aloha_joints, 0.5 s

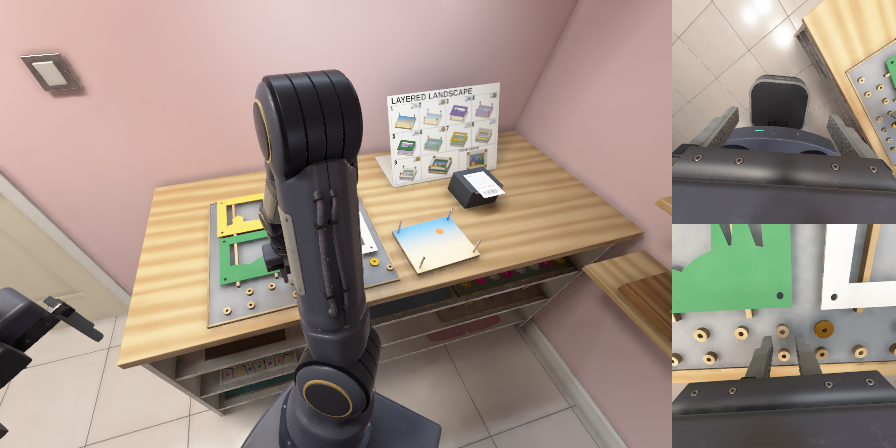R joints -7 15 -49 127 -8 30 13, 279 -392 47, 0 0 -100, -73 -68 0, 28. L joints -47 25 -5 86 -13 83 45, 377 -12 291, 0 0 -100, 0 -100 0, 110. Torso joints 479. Base. Head -64 48. Camera 6 -73 691, 29 -61 -74, -90 -43 0
[-0.818, 0.437, -0.087, 1.501, -0.222, 1.449, 0.789, 1.00, -0.121, 0.260, -0.858, 2.214, -0.141, 0.528, 0.235, 0.25, 0.479, 0.000, 0.000, 0.000, -1.126, 0.833]

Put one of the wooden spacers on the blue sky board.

[-0.818, 0.437, -0.087, 1.501, -0.222, 1.449, 0.789, 1.00, -0.027, 0.337, -0.789, 2.203, -0.063, 0.462, 0.167, 0.25, 0.479, 0.000, 0.000, 0.000, -1.123, 0.834]
